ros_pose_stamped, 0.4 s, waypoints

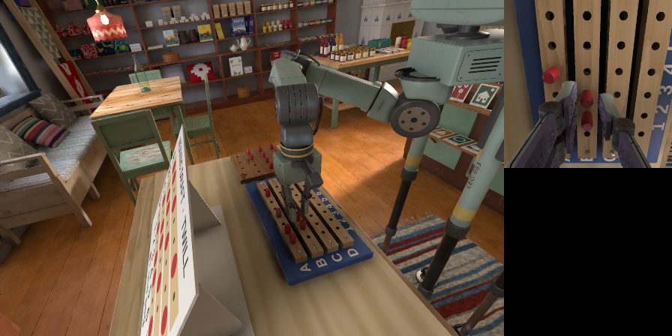R 566 242 84, -1 0 -100, -94 -33 1, 23. Base. Camera 604 661 472, 11 -83 -54, -99 -6 -11
pose: {position: {x: 0.5662, y: 0.2421, z: 0.0845}, orientation: {x: 0.816, y: -0.579, z: -0.001, w: 0.003}}
gripper: {position: 0.0226}
base: {forward: 0.0000, left: 0.0000, turn_left: 0.000}

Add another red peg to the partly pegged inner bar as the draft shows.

pose: {position: {x: 0.5922, y: 0.1788, z: 0.1072}, orientation: {x: 0.817, y: -0.577, z: -0.001, w: 0.000}}
base: {forward: 0.0001, left: 0.0002, turn_left: 0.000}
